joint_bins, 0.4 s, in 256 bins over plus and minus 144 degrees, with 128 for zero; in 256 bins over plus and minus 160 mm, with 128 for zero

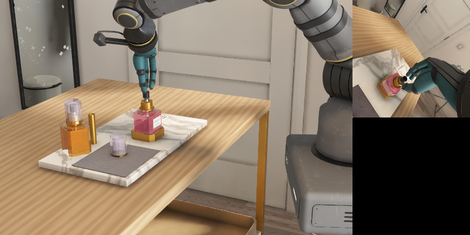R joints -41 39 -62 91 -4 65 86, 486 -132 960, -2 0 -100, -14 -99 0, 19, tips 13 23 105, 20 55 106, 6 55 105. Torso joints 504. Camera 304 1022 1298, 9 -94 -33, -100 -9 -2

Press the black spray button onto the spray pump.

127 128 128 129 128 127 129 61 128 128 128 128 128 128 128 128 128 128
